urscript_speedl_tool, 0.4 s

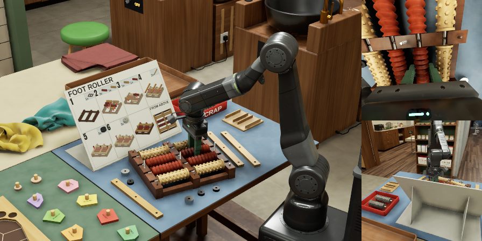R 43 1120 1804, 0 100 0, -42 0 91, 37. Base. Camera 1168, 0 48 88, 100 1 0

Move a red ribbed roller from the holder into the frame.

speedl(in_tool([0.000, 0.000, 0.000, 0.00, 0.00, 0.00]), a=5)
rq_move(135)
set_base([0.000, 0.000, 0.000])
